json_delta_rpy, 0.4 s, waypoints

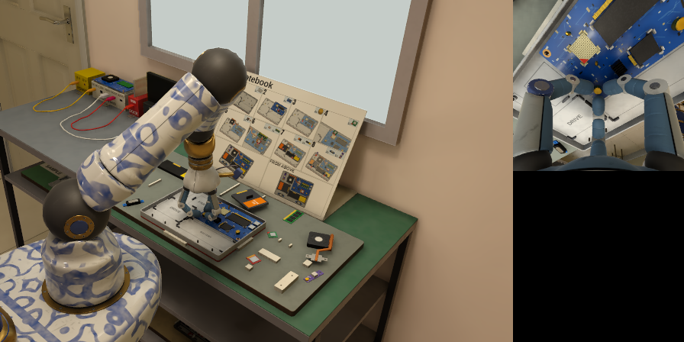R 457 64 33, 4 -6 -100, -95 -31 -2, 15, tips 0 -16 133, 13 8 132, -14 8 132. Base. Camera -360 -677 812, 70 50 -50, 61 -79 7

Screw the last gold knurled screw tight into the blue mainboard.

{"arm": {"position": {"x": 0.4, "y": -0.5, "z": -0.6}, "rotation": {"roll": 0.0, "pitch": 0.0, "yaw": -0.3}, "grip": 0.04, "thumb": {"thumb_x": 0.0, "thumb_y": 2.8, "thumb_z": -0.9}, "index": {"index_x": -5.6, "index_y": -2.8, "index_z": 0.1}, "middle": {"middle_x": 5.6, "middle_y": -3.8, "middle_z": 0.1}}}
